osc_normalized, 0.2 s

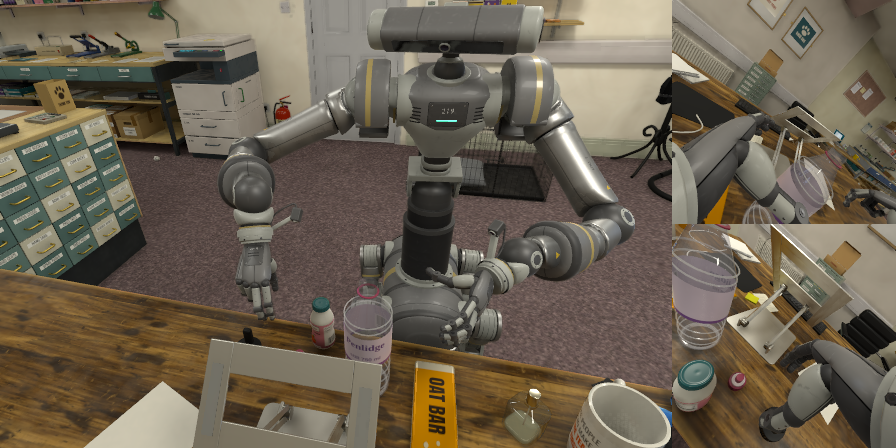R 602 -337 146, -4 10 -99, 99 10 -3, 62, tips 12 2 104, 20 77 105, 5 77 105, -8 34 56, -18 32 50. L 632 -50 205, 10 -99 -13, -100 -10 0, 81, tips 13 31 89, 18 -110 90, 3 -111 91, -11 -111 88, -25 -104 72. Camera 1120 -116 650, -84 -15 -53, -15 99 -4

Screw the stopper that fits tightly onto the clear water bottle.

[0.054, 0.114, -0.094, -0.070, -0.035, 0.193, -0.53, 0.000, 0.000, 0.000, 0.000, 0.000, 0.000, 0.000, 0.000, 0.000, 0.000, 0.000, 0.000, 0.000, 0.000, 0.000, 0.008, -0.025, -0.048, 0.000, 0.000, 0.000, -1.00, 0.000, 0.000, 0.000, 0.000, 0.000, 0.000, 0.000, 0.000, 0.000, 0.000, 0.000, 0.000, 0.000, 0.000, 0.000]
